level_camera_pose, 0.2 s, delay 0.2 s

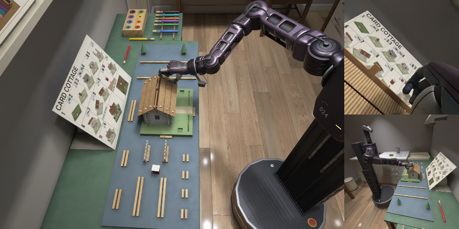R -63 719 727, -61 79 6, -79 -62 3, 19, tips 13 17 91, 14 61 92, 5 37 62, -8 33 54, -18 32 49. Base. Camera 877, -4 80 60, 100 5 0
R484680432439579506421438503019t500500500i500500500m500500500r500500500l500500500 B500500500

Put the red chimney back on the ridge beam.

R485677432439579506421438503019t500500501l500501501
